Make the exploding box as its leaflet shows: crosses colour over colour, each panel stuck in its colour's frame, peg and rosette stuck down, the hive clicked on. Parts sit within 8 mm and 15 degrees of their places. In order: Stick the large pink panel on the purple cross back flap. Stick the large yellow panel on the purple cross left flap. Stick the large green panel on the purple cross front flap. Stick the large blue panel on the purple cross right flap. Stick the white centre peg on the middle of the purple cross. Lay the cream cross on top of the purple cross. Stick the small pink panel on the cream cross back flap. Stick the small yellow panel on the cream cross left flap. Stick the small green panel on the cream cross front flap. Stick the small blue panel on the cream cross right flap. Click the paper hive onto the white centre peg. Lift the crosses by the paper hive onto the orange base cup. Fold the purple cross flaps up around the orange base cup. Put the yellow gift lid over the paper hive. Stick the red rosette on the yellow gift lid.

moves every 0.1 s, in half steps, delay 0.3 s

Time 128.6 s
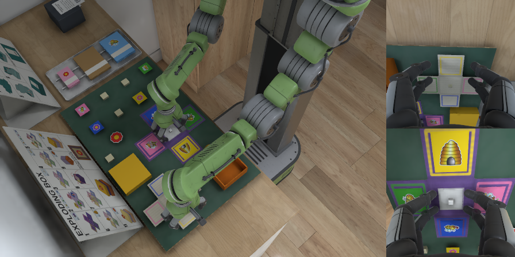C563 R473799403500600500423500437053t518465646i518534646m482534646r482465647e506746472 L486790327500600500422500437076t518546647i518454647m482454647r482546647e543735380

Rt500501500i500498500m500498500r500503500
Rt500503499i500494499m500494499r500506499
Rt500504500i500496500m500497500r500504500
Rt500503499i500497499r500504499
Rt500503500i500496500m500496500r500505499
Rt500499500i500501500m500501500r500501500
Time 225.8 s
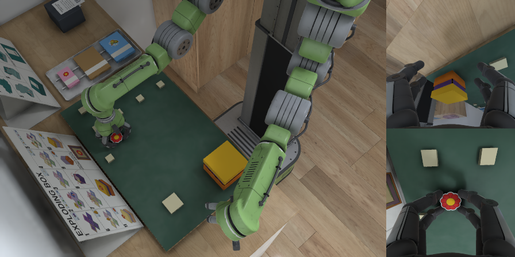C563 R426799397500600500578500563027t518478646i518521647m482520646r482479646e480738452 L520779325499594534400500498102t518559647i518441647m482441646r482559647e556717372

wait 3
R503498505
R506496508
R509492508
R508486506
R507472504e503502500
R514460499e505498497
R545454486e518500494
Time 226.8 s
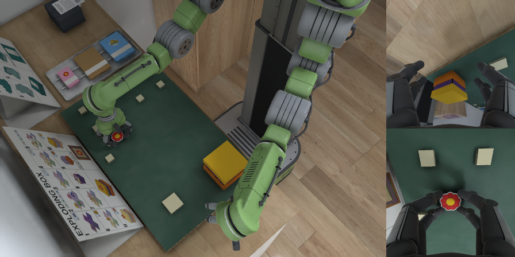C563 R427797398500600500578500563027t518478646i518521646m482520646r482479646e481739453 L520779325499594534400500498102t518559647i518441647m482441646r482559647e556717372

R577454473
R596462468
R602464467
R603466466
R603466466
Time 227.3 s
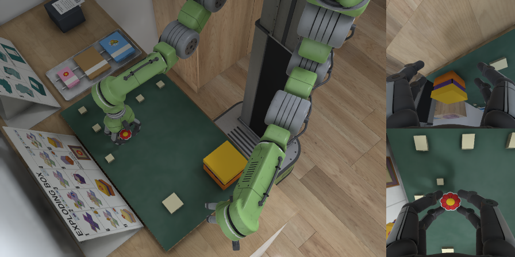C563 R441787393500600500578501563027t518478646i518521646m482520646r482479646e488739453 L520779325499594534400500498102t518559647i518441647m482441646r482559647e556717372

R602468465
R602468465
R603470466
R605474467
R605478467
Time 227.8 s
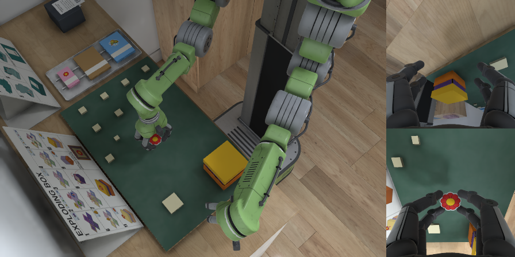C563 R468778383499600500578501563027t518478646i518521646m482520646r482479646e498736451 L520779325499594534400500498102t518559647i518441647m482441646r482559647e556717372

R606486466
R605494467
R605498467
R605502467
R601504469
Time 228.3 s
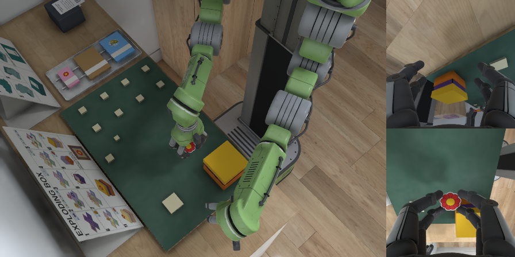C563 R496774373500600500578500563027t518478646i518521646m482520646r482479646e508732446 L520779325499594534400500498102t518559647i518441647m482441646r482559647e556718372

R582502476
R557500485
R528500494
hold
hold
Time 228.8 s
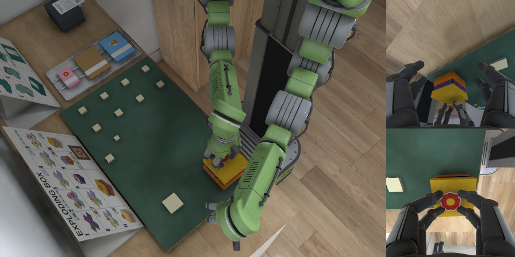C563 R519774365500600500578500563027t518478646i518521646m482520646r482479646e516729440 L520779325499594534400500498102t518559647i518441647m482441646r482559647e556718372

hold
hold
hold
R500504503
R497512503499498502500
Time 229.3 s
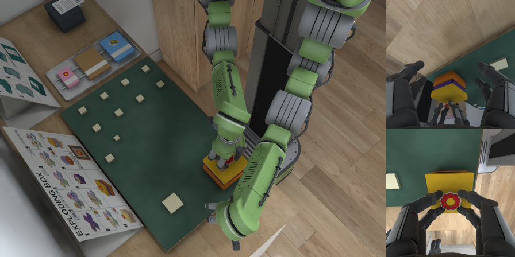C563 R519774365500600500578500563027t518478646i518521646m482520646r482479646e516729440 L520779325499594534400500498102t518559647i518441647m482441646r482559647e556718372

R496516505e498516499 Le500498497
R498516506m500499500r500501500
R499508504500500500500t500501500i500499500
Rt500499500i500501500m500501500r500499500
Rt500498500i500502500m500501500r500499500
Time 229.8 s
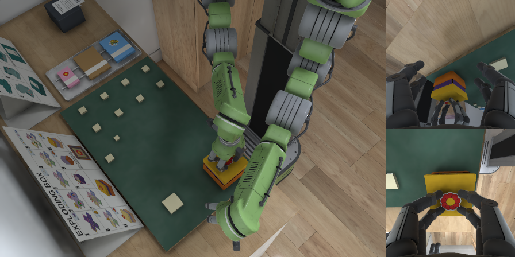C563 R519778365500600500577500564027t518478646i518521646m482520646r482479646e516732441 L520779325499594534400500498102t518559647i518441647m482441646r482559647e556717372

Rt500498500i500502500m500502500r500498500
Rt500497500i500503500m500503500r500497500
Ri500503500m500503500r500497500
hold
hold
Rr500499500
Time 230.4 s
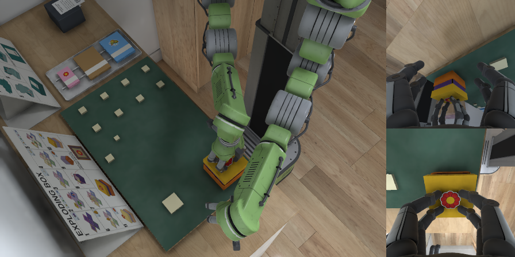C563 R519778365500600500577500564033t519475646i518524647m482523646r482477646e516732441 L520779325499594534400500498102t518559647i518441647m482441646r482559647e556717372

hold
R500490503
R500484503
R500488503i500501500m500501500r500499500
Rt500499500m500502500
Rr500499500
Rr500499500
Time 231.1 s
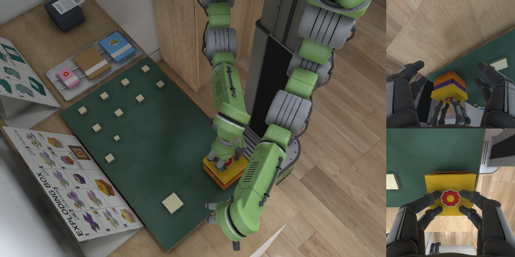C563 R519776365500600500577500564036t519474646i518526647m482525646r482475646e516731441 L520779325499594534400500498102t518559647i518441647m482441646r482559647e556717372

hold
hold
hold
R501498506
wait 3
R492500472
R484500448
R486502457
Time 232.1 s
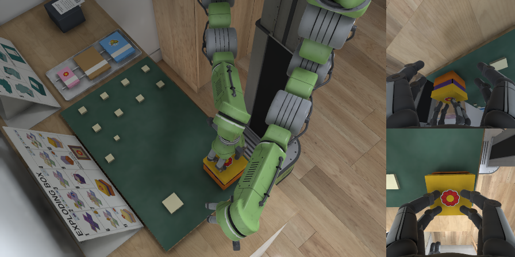C563 R519776365500600500577500564037t519473646i518527647m482527646r482473647e516731441 L520779325499594534400500498102t518559647i518441647m482441646r482559647e556717372

R494506485
R500508503
R501506506
R501508506
R499510504i500501501
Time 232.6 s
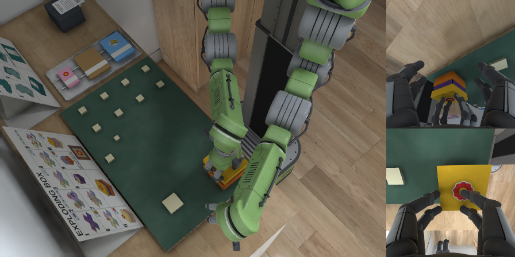C563 R517777357500600500577500564038t519473646i518527647m482527646r482473647e515728434 L520779324499594535400500498102t518559647i518441647m482441646r482559647e556717372

Ri500502501
hold
Ri500503502
hold
R499506504i500503502
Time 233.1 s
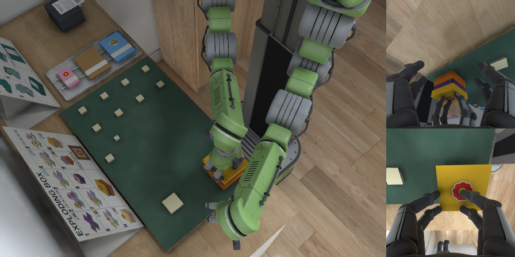C563 R517778358500600500577500564036t519473646i518526645m482527646r482473647e515729434 L520779325499594534400500498102t518559647i518441647m482441646r482559647e556717372

R498490506
R491470514t500497500i500506502m500504500r500497500
R466458535t500491500i500511501m500509500r500491500
R439462559t500486500i500513499m500514500r500486500
R421476575t500483500i500515499m500517500r500483500
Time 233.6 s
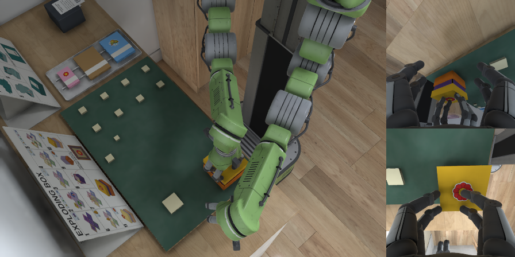C563 R516775358500600500577500564040t519473646i518529647m482527646r482473647e515728434 L520779325499594535400500498102t518559647i518441647m482441646r482559647e556717372

R415486578t500483500i500516499m500518500r500481500e470500558 Le500502497
R414492579t500483500i500517500m500519500r500481500
R415492578503502500500t500488500m500513500
R415494578i500507500
R418492575
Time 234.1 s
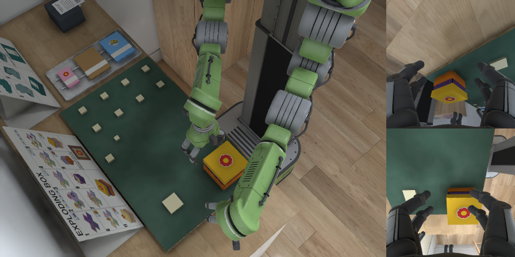C563 R497769376500600499577501564086t519448647i518551647m482551647r482449647e508729449 L520778325499594534400500498102t518559647i518441647m482441646r482559647e556717372

R434494562
R453496544
R477498522
R492500509
hold
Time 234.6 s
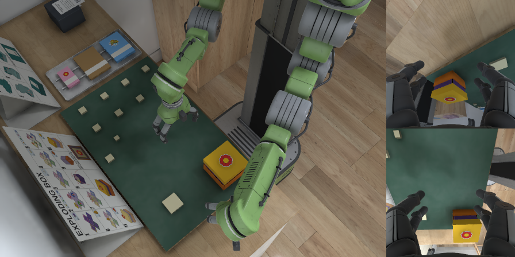C563 R478768392500600500578500563099t519442647i518557647m482558647r482442647e504730461 L520779325499594534400500498102t518559647i518441647m482441646r482559647e556717372

Re504466511
hold
hold
hold
hold
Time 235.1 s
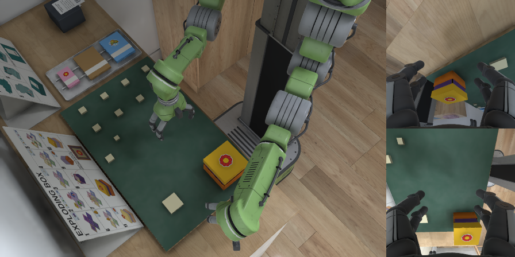C563 R477768393500600500578500563099t519442647i518557647m482558647r482442647e504730461 L520779325499594534400500498102t518559647i518441647m482441646r482559647e556717372

hold
hold
hold
hold
hold
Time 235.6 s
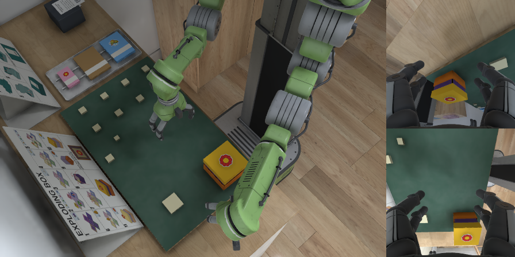C563 R477768393500600500578500563099t519442647i518557647m482558647r482442647e504730461 L520779325499594534400500498102t518559647i518441647m482441646r482559647e556717372

hold
hold
hold
hold
hold
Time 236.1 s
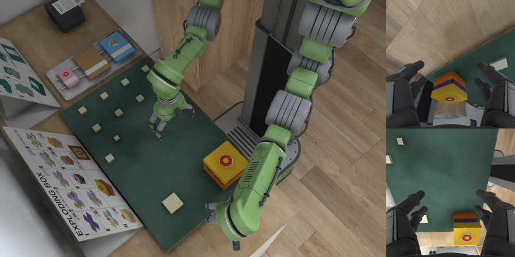C563 R477768393500600500578500563099t519442647i518557647m482558647r482442647e504730461 L520779325499594534400500498102t518559647i518441647m482441646r482559647e556717372

done
